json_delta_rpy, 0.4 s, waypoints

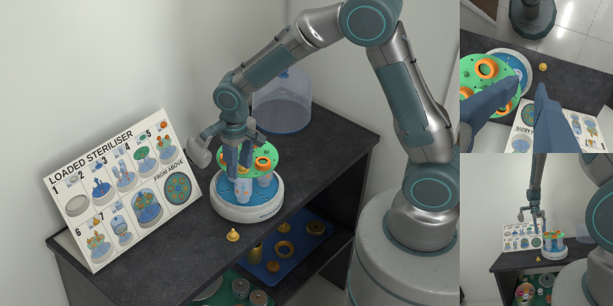R 483 132 1034, 0 0 -100, 12 99 0, 32. Base. Camera -221 1066 2101, 46 -60 -65, -80 -60 -1

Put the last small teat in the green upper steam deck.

{"arm": {"position": {"x": -6.3, "y": 36.1, "z": -89.4}, "rotation": {"roll": 0.3, "pitch": 0.0, "yaw": -21.3}}, "base": {"forward": 0.2, "left": -0.3, "turn_left": 0.0}}
